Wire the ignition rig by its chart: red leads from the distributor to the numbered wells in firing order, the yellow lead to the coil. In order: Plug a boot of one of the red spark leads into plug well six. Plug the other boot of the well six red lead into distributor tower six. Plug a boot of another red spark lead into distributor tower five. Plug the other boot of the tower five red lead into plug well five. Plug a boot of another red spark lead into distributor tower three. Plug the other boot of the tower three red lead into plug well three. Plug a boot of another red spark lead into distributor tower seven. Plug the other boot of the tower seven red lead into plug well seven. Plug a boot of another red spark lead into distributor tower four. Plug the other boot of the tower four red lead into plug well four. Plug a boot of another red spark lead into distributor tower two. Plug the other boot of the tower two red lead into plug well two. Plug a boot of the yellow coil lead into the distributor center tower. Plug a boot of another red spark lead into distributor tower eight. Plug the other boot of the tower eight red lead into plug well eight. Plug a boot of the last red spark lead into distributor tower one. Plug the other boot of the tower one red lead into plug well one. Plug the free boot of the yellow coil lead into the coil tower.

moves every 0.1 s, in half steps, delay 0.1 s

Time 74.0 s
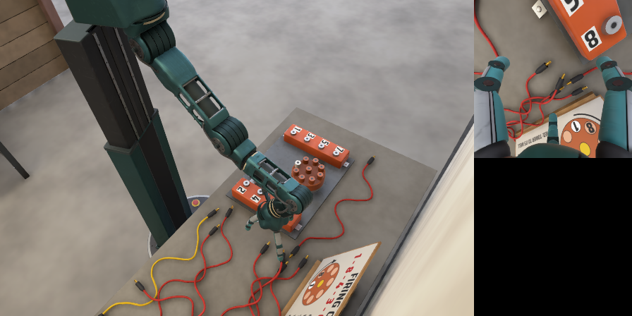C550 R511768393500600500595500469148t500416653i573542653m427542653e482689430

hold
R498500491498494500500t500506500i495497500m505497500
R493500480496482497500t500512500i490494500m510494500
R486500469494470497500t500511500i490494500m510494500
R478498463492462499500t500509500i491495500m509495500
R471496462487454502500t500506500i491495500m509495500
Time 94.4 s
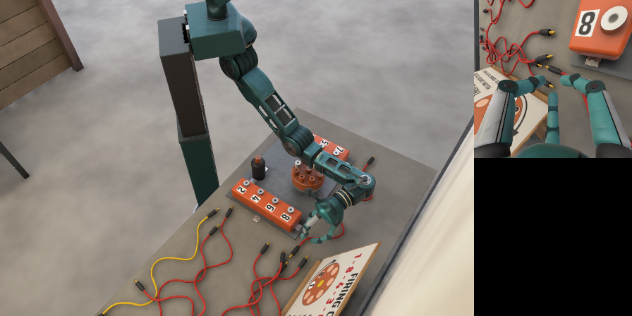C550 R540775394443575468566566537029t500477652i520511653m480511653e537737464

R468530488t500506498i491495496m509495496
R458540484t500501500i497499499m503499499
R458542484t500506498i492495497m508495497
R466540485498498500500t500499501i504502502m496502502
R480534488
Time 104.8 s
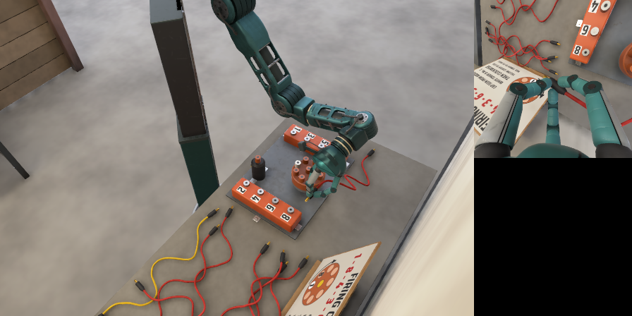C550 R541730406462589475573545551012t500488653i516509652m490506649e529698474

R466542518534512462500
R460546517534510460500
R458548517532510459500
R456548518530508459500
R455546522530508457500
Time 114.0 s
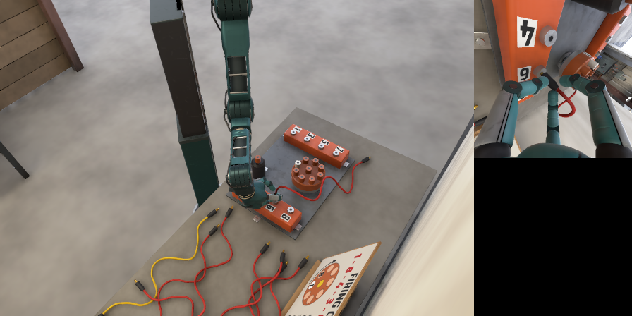C550 R514767429562568540557427536020t500482652i518511651m486508650e489710478

Rt500497500i499499500m498501501
Ri501500501m497502502
hold
Rm498501502
Rm498501501
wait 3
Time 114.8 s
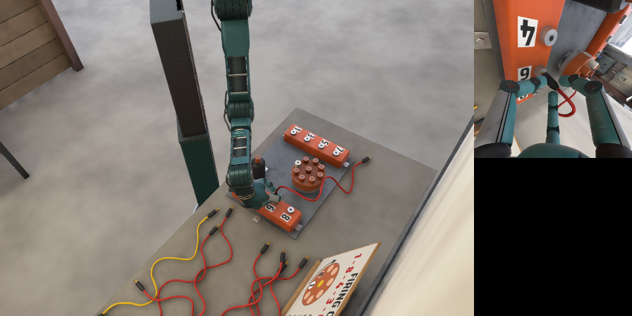C550 R514767429562568540557426536025t500479652i518510653m482510652e489710478

hold
hold
Ri487492497m513493498
Ri481489489m519489489
Ri481489489m519489489
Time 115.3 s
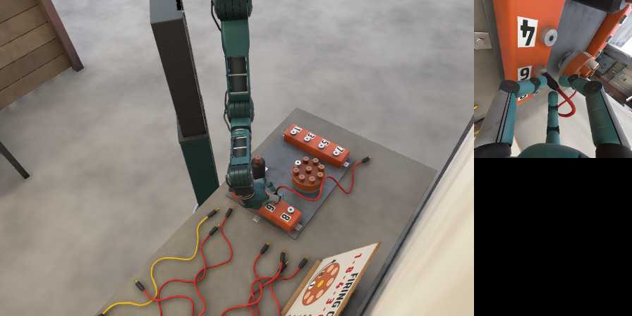C550 R514767429562568540557426536022t500479652i515509652m484509652e489710478

Ri482489488m518489488
Ri482490487m518490487
hold
hold
Rm518490488
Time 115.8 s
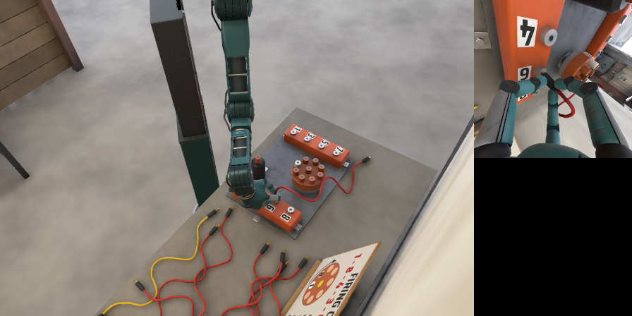C550 R514767429562568540557426536014t500479652i510506650m489507650e489710478

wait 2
R502504502
R504508503
R504514503
R504522503
R504526503
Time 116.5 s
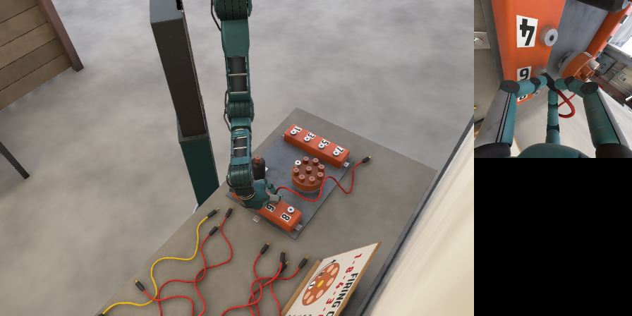C550 R514767429562568540557426537015t500479652i511506649m488507650e489710478

R505528505
R506524503
hold
R502510502
R500500500
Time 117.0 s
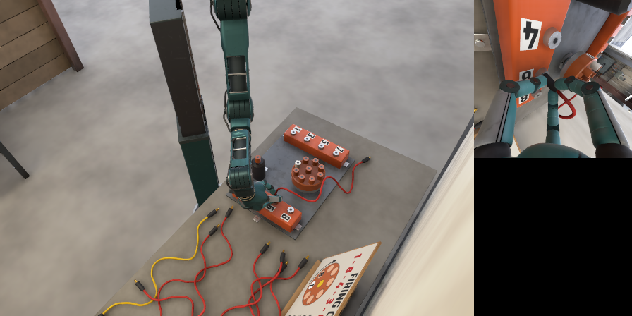C550 R514769429562567540556426537015t500479652i511506649m488507650e489710478

R500496500
R500494500
hold
R500496500
hold
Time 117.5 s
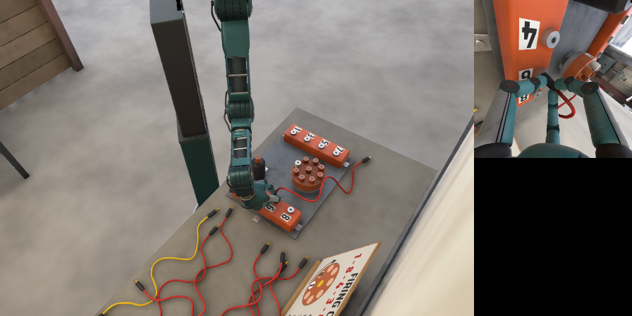C550 R514768429562568540557427536014t500479652i510506649m488507650e489710478

hold
hold
hold
R498494498
hold
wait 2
